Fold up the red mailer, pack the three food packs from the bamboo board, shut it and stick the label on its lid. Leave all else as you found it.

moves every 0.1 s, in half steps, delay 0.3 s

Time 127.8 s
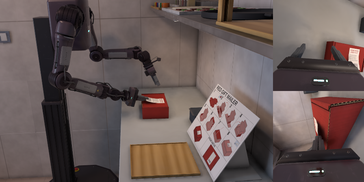C519 R514644638591528532471596498004e401589570 L533640694542589483510477403091e427586716

R496496499
R479494498500500502500
R463492499
R457492498501500504500 L498498498
R459492498499500504500
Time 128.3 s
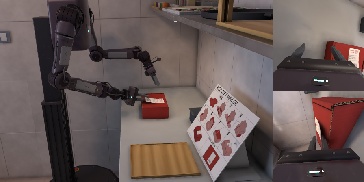C519 R514643638590528532470596498016e401589570 L533640694542589483510477403091e427586716

R473494499
R492498500
hold
hold
R506482499497512505500
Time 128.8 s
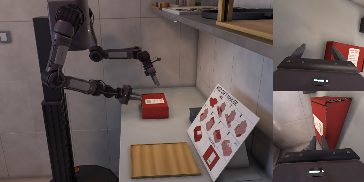C519 R505642638589531532468595498016e394587568 L533640694542589483510477403091e427586716

R516468497494526511500
R536476499492524512500
R559492498494514511500e539514543
R579504498498508511500e562518532
R593510498500504508500
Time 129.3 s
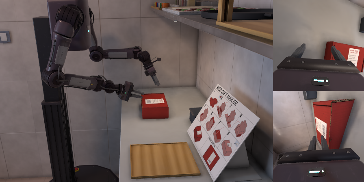C519 R509637638591538518462592499016e394588576 L533640694542589483510477403091e427586716

R595514497500500508500
R587514499500498508500
R551514500
R512516500500500502500
R495518497
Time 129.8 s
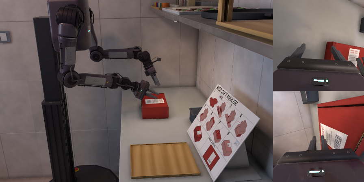C519 R532640638588545515454589499016e409591583 L534641694542589483510477403091e427586716

R493516497
R489498498
R479488498
R458490496e473498485
R444498497e464498483
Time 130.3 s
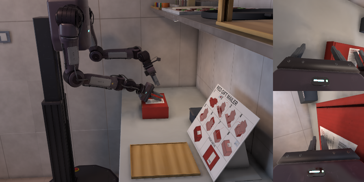C519 R536644638588546515454589499016e415591586 L533640694542589483510477403091e426586716

R461510498
R485514499
R491500498
R481488498
R459490498
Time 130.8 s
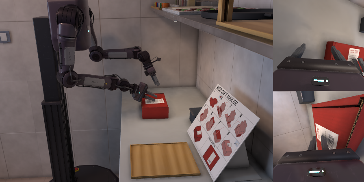C519 R527644638587546515453588499016e408591583 L533640694542589483510477403091e427587716

R444498497
R459510498
R485516499
R502512498
hold
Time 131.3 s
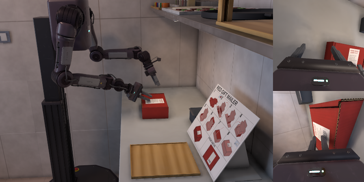C519 R517644638587547515453588499016e400590581 L533640694542589483509477403091e427587716

R502506498
hold
R502500498500500502503
R502468491
R504436479498498500512e491496473
R506440450496496503500e492496453
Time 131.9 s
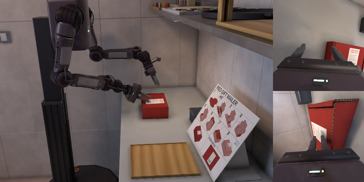C519 R517645638587546515454589499015e401590582 L533640694542589483510477403091e427586716

R510464418493496506512e494494440
R513476403491496504500e497492433
R515478401491494504510
R515480403491494506500
R515480403491494506511
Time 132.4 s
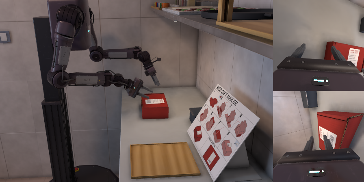C519 R519633625585550515450587494039e398588568 L533640694542589483510477403091e427586716

R513480403491494506500
R512480410493496506500e508478437
R507488444495498503500
hold
hold
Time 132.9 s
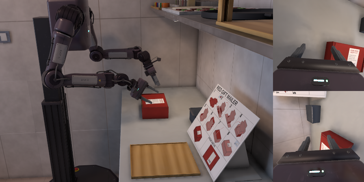C519 R524628598582556515446583484061e398583550 L533640694542589483510477403091e427586716

hold
R498498500
hold
hold
hold
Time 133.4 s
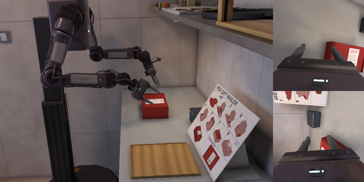C519 R525627593581557515446582482061e398582548 L533640694542589483510477403091e427586716

hold
hold
hold
hold
hold
